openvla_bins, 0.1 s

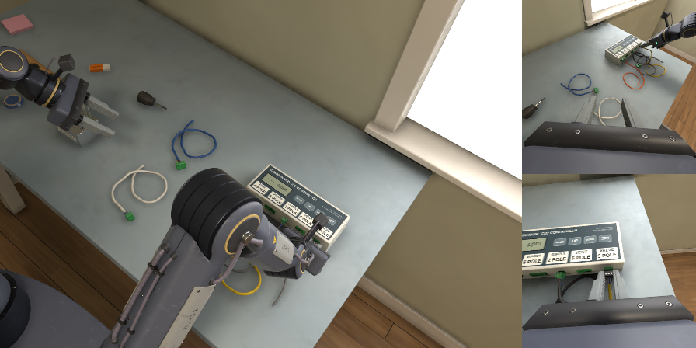R 120 167 1052, 35 3 94, 79 53 -31, 15. L -334 -112 993, 70 41 58, 3 80 -60, 46. Camera 969, 9 -60 -79

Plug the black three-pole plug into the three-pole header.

128 127 129 128 130 130 1 128 128 128 128 128 128 106
